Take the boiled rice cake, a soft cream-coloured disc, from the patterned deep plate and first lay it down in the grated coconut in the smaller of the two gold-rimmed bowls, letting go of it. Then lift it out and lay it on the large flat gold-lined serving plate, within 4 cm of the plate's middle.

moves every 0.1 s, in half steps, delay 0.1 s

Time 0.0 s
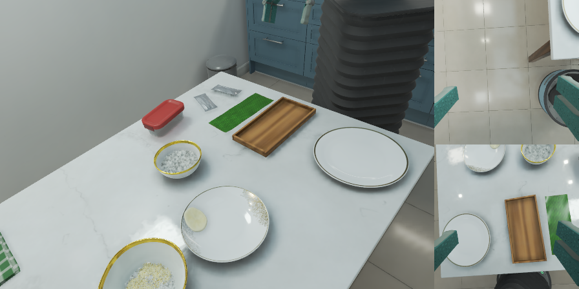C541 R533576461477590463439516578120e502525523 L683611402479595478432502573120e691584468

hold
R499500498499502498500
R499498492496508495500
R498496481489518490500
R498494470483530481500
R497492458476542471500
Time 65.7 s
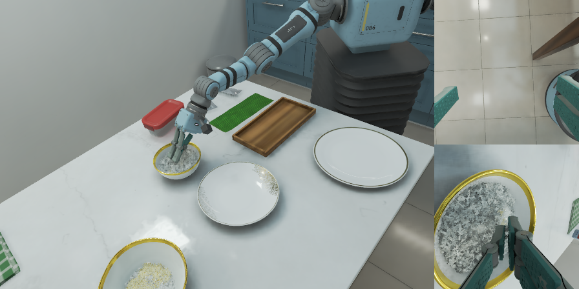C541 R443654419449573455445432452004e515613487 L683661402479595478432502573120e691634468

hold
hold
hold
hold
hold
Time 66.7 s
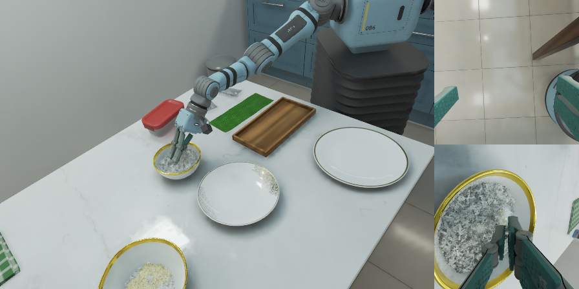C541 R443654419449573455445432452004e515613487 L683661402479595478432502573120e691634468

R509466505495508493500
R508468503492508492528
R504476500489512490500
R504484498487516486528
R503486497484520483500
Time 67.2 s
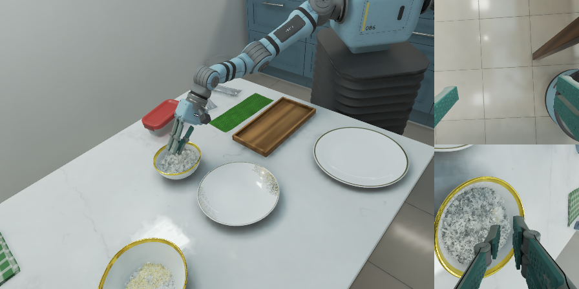C541 R445646420450573454436433463026e514613491 L683661402479595478432502573120e691634468

R503484497483522481500
R503480497481524482500
R504478494480524480504
R504480494480524480500
R504480494480524480500
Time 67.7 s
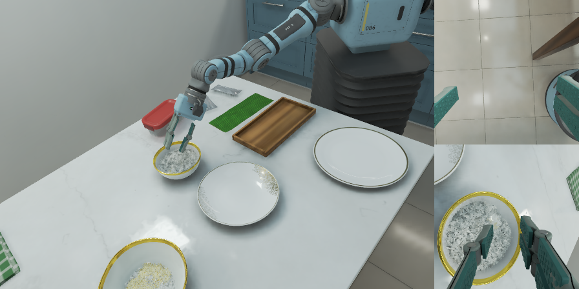C541 R446641419453574452419442489037e513611490 L683661402479595478432502573120e691634468

R502478495481524482500
R502478495483524481503
R504478494480524480500
R504480494481524482500
R502482495484522483500
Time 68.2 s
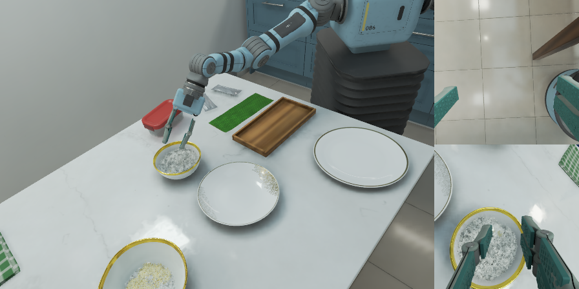C541 R446636417455573449411458518040e513608488 L683661402479595478432502573120e691634468

R502484495485518485500
R503488497488514488500
R501492497492508492500
R500496500497504497500
hold
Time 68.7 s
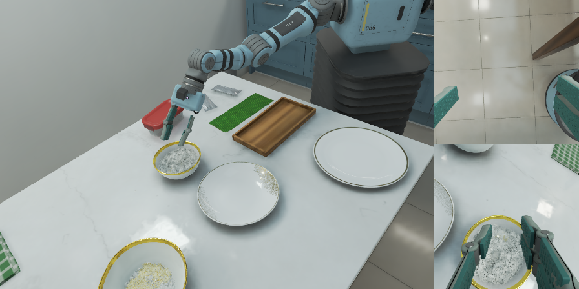C541 R447632416456573447411471534040e513606488 L683661402479595478432502573120e691634468

hold
hold
hold
hold
hold
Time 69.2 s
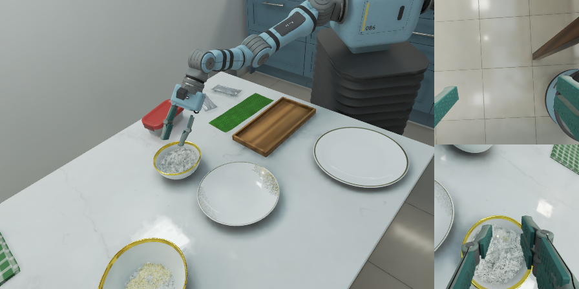C541 R447632416456572447411471535040e513606488 L683661402479595478432502573120e691634468

R500506500e501506497 L500506500e500506500
R500518500e501518497 L500520500e500520500
R500534500e500536500 L500536500e500536500
R500548500e500546500 L500546500e501546502
R500556500e501552502 L500556500e499550503
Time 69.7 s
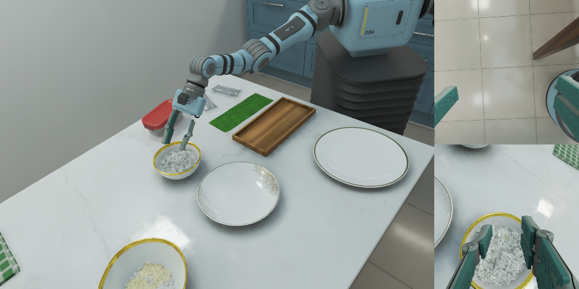C541 R447638416456573447411471535040e513610488 L683667402479595478432502573120e691638469

R502548499e500548500 L500550500e501546502
R502542499e500544500 L500544500e500544500
R500540500e500542500 L501540502e500542500
R500534500e499538498 L501534502e501538497
R501520502e501528497 L500520500e500530496
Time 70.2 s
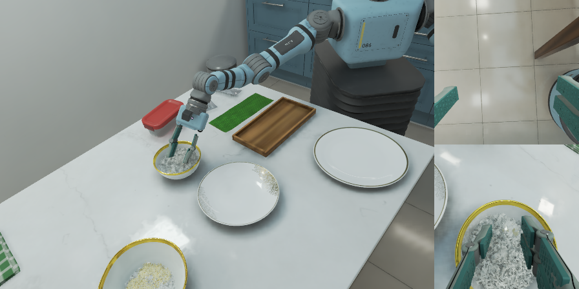C541 R447651416456572447411471535040e513623488 L683680402479595478432502573120e691650469

R501506502
hold
hold
hold
hold
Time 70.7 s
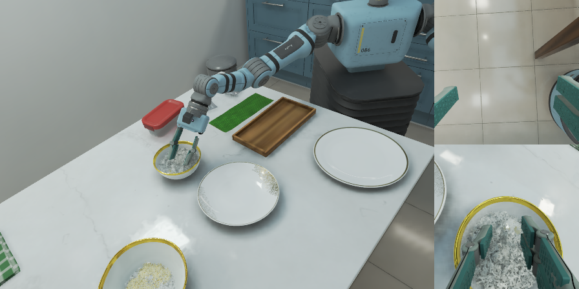C541 R447652416456572447411471535040e513627488 L683681402479595477432502573120e691654468

hold
R500500500
hold
hold
hold
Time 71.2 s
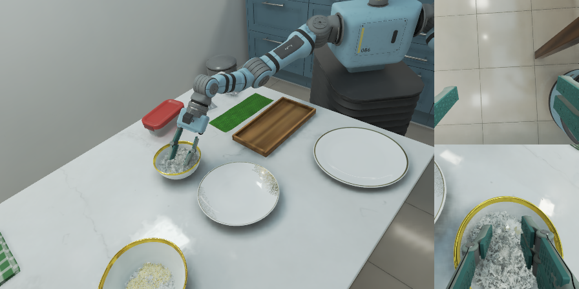C541 R447653416456572447411471535040e513627488 L683681402479595478432502573120e691654468

hold
hold
hold
hold
hold
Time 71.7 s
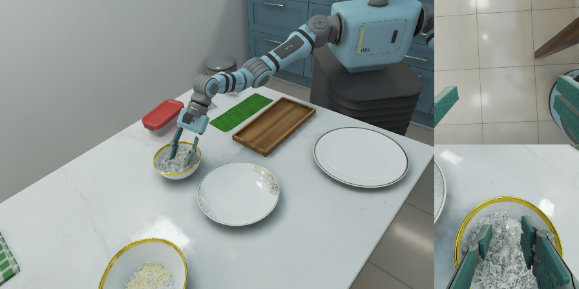C541 R447653416456572447411471535040e513627488 L683681402479595478432502573120e691654468

hold
hold
hold
hold
hold
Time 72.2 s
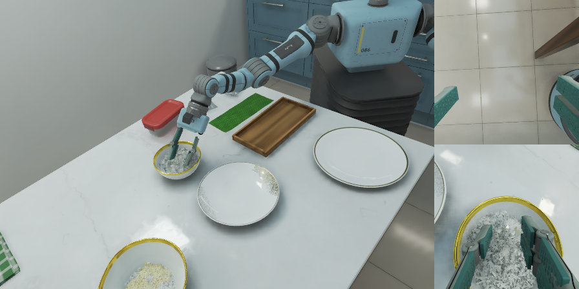C541 R447653416456572447411471535040e513627488 L683681402479595478432502573120e691654468

hold
hold
hold
hold
hold
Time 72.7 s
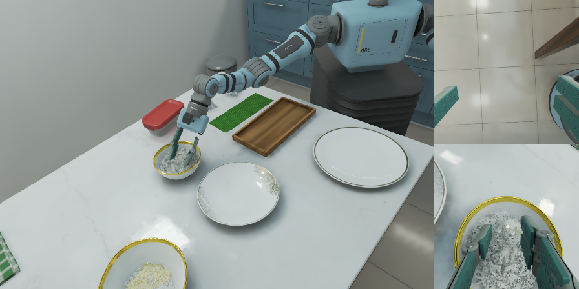C541 R447653416456572447411471535040e513627488 L683681402479595478432502573120e691654468

hold
hold
hold
hold
hold
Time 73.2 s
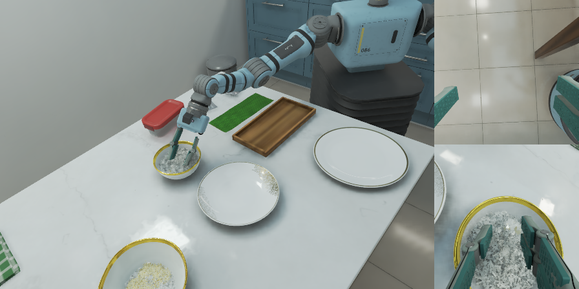C541 R447653416456572447411471535040e513627488 L683681402479595478432502573120e691654468

hold
hold
hold
hold
hold
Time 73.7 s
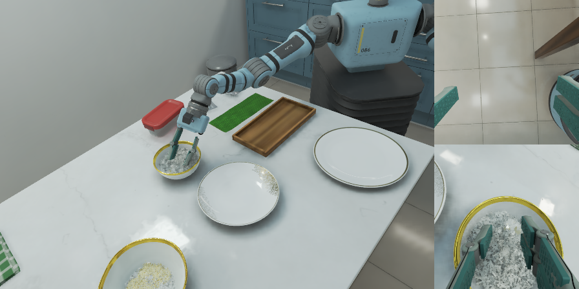C541 R447653416456572447411471535040e513627488 L683681402479595478432502573120e691654468

hold
hold
hold
hold
hold
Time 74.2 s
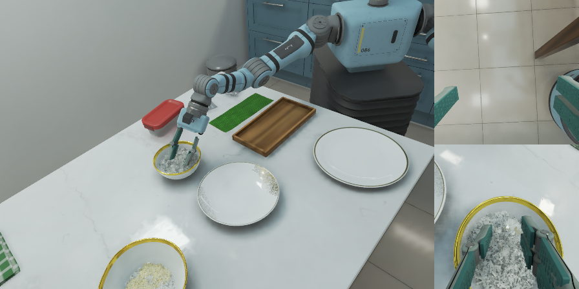C541 R447653416456572447411471535040e513627488 L683681402479595478432502573120e691654468

hold
hold
hold
hold
hold
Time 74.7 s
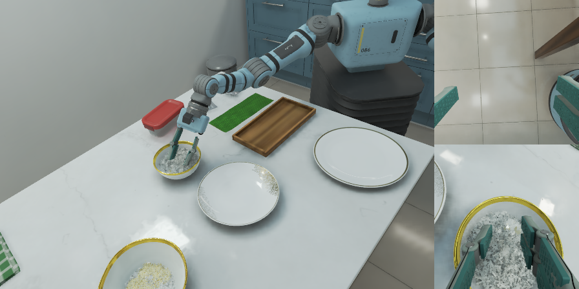C541 R447653416456572447411471535040e513627488 L683681402479595478432502573120e691654468

hold
hold
hold
hold
hold
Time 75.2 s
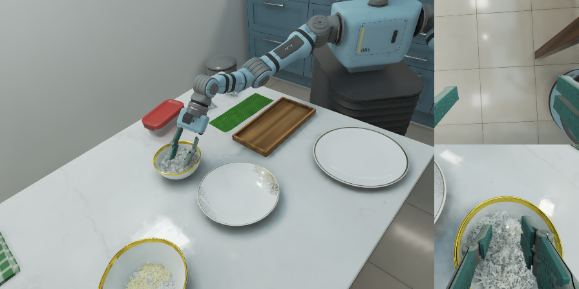C541 R447653416456572447411471535040e513627488 L683681402479595478432502573120e691654468

hold
hold
hold
hold
hold
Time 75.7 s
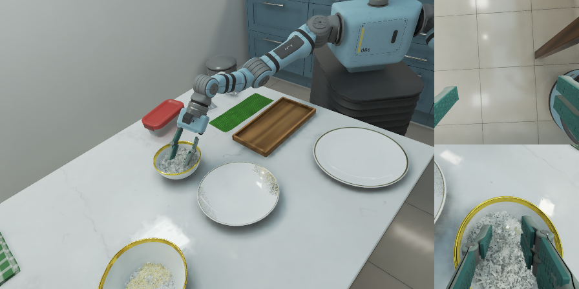C541 R447653416456572447411471535040e513627488 L683681402479595478432502573120e691654468

R500508500
R500516500
R500518500
R500516500
R500516500
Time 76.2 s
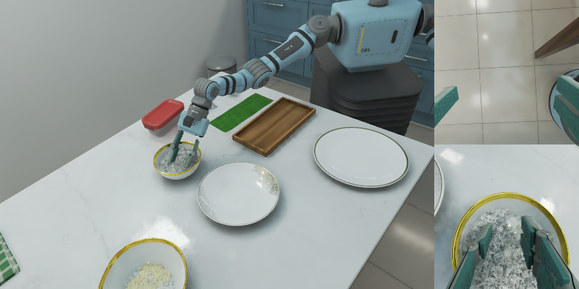C541 R447656416456572447411471535040e513628488 L683681402479595478432502573120e691654468

R500514500
R500514500
R500514500
R500514500
R500512500502500499492
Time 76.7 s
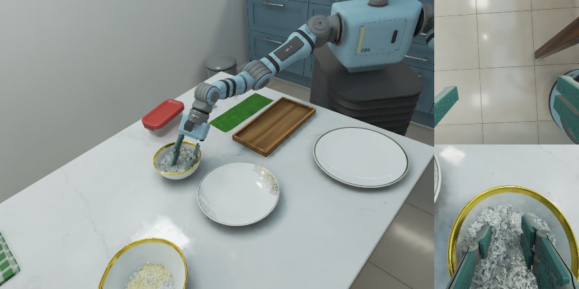C541 R446660416456572447411471535040e513629489 L683681402479595478432502573120e691654468

R496510502
R493512503500500500485
R491510504
R491506504500500500492 L500500500
R490502502498506495500
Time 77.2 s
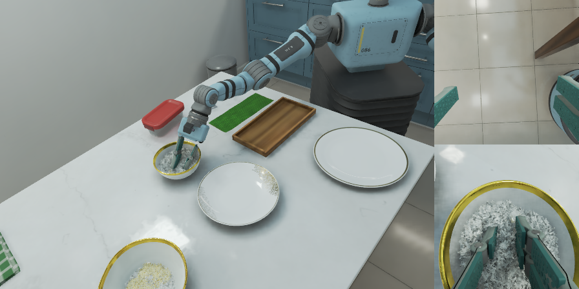C541 R445662417456573447411471535022e514629488 L683681402479595478432502573120e691654468

R489500500493514490497
R492500501491518489500
R492498501490520487497
R494498501489520485500
R496500502490518487503
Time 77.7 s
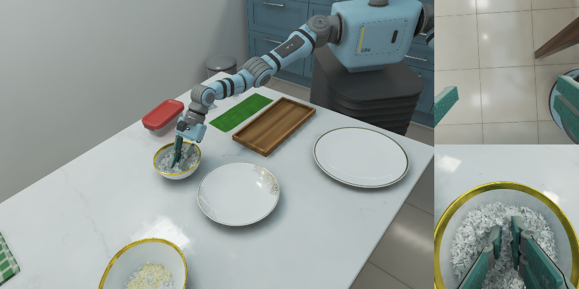C541 R443661417456573448414483548012e514625486 L683681402479595478432502573120e692654468

R498502501497506497500
R502504499505492507504
R504504500508486509500
R504504500509484511500
R503504501510482513500
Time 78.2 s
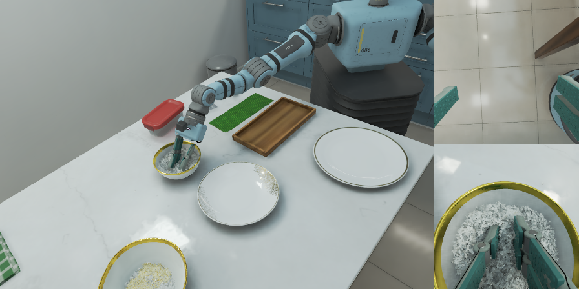C541 R444661417456573448414481546019e514626487 L683681402479595478432502573120e692654468

R503504501512482512500
R503504501513480514500
R501504502513478514494
R499504503514478516500
R496504502514476518500
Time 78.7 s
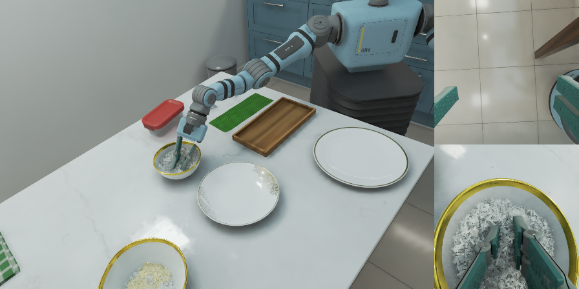C541 R444662417456573448410465527013e514628488 L683681402479595478432502573120e692654468

R495504502514476518500
R495506502514478516493
R494508501514478516500
R494506501514478516500
R498504501510486509500
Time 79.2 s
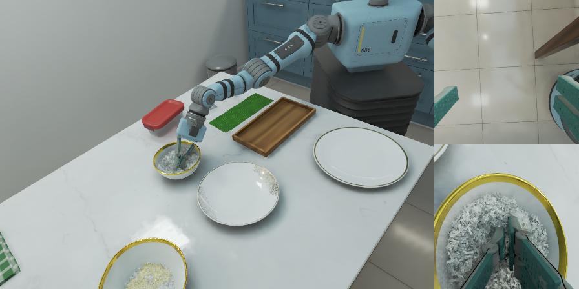C541 R443662417456572447414449502003e514627487 L683681402479595478432502573120e692654468

R498502501503496503500
hold
R498502501500500500500
hold
hold
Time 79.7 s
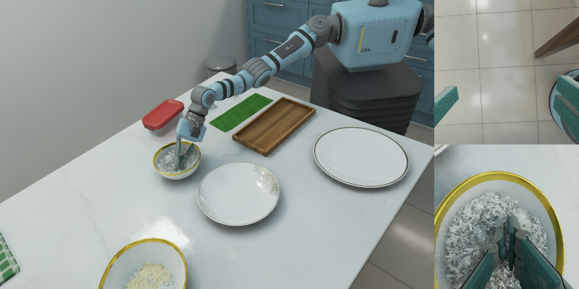C541 R443663418456573448416446497003e514626487 L683681402479595478432502573120e692654468

hold
hold
R500498500
R498492501
R498488501
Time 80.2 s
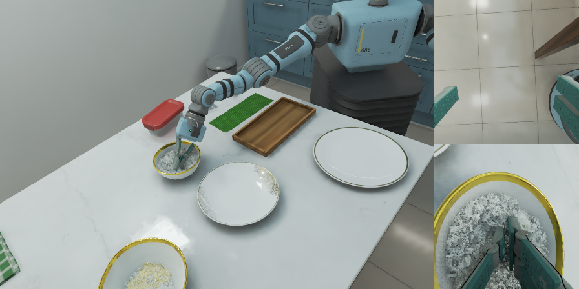C541 R443662418456573448416446497002e514626487 L683681402479595478432502573120e692654468

R498486501
R498482501
R498482501 L500500500
R498484501
R498484501
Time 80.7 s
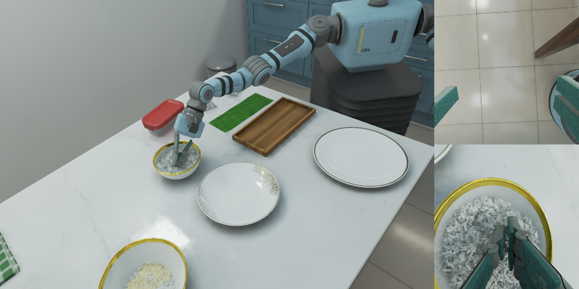C541 R442658418456573448415447497002e514624486 L683681402479595478432502573120e692654468

R498482501
R498482501
R498482501
R498484501
R500490500
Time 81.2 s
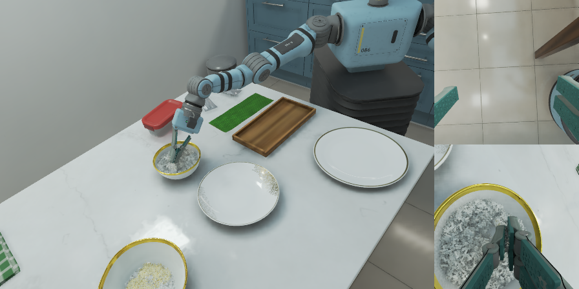C541 R442654418456573448415447497002e513621486 L683681402479595478432502573120e691654468

hold
hold
hold
hold
hold
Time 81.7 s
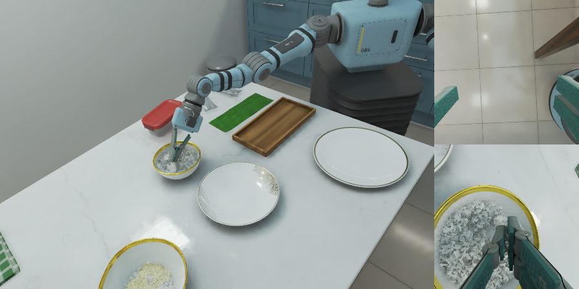C541 R442653418456573448415447497002e514620486 L683681402479595478432502573120e691654468

hold
hold
hold
hold
hold
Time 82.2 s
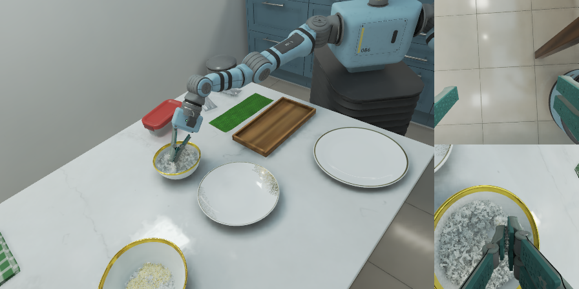C541 R442653418456573448415447497002e514620486 L683681402479595478432502573120e691654468

hold
hold
hold
hold
hold
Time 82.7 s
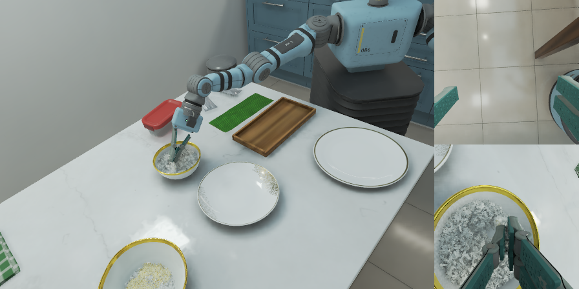C541 R442653418456573448415447497002e514620486 L683681402479595478432502573120e691654468

hold
hold
hold
hold
hold
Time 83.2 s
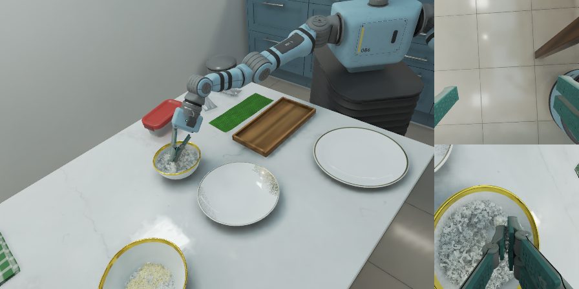C541 R442653418456573448415447497002e514620486 L683681402479595478432502573120e691654468

hold
hold
hold
hold
hold
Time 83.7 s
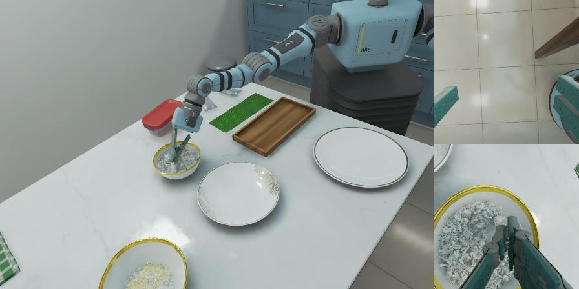C541 R442653418456573448415447497002e514620486 L683681402479595478432502573120e691654468

hold
hold
hold
hold
hold
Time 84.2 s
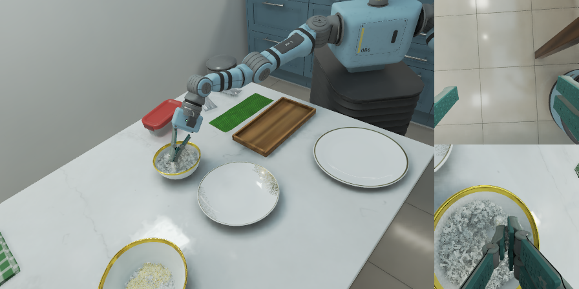C541 R442653418456573448415447497002e514620486 L683681402479595478432502573120e691654468

hold
hold
hold
hold
hold
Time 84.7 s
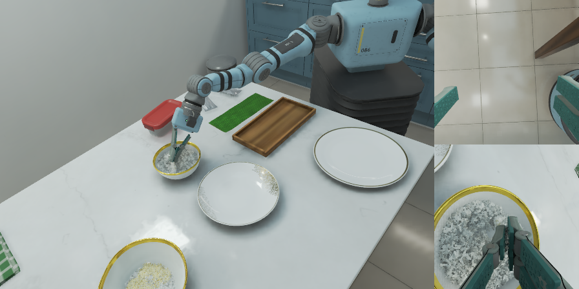C541 R442653418456573448415447497002e514620486 L683681402479595478432502573120e691654468

hold
hold
hold
hold
hold
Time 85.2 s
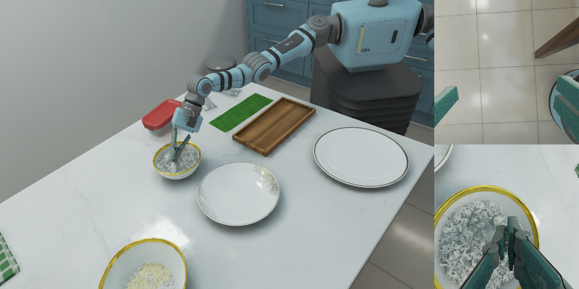C541 R442653418456573448415447497002e514620486 L683681402479595478432502573120e691654468

hold
hold
hold
hold
hold
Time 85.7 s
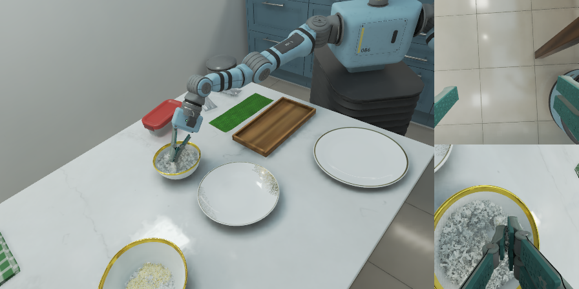C541 R442653418456573448415447497002e514620486 L683681402479595478432502573120e691654468

hold
hold
hold
hold
hold
